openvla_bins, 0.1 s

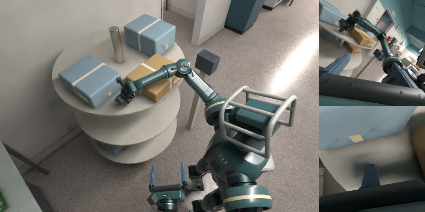R -225 -31 1085, -40 27 88, 62 -63 47, 0. L 33 239 708, 4 -76 65, 92 -24 -32, 110. Camera 1266, 0 -60 -80

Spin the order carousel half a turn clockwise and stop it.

128 128 128 128 128 128 0 128 128 128 128 128 128 255
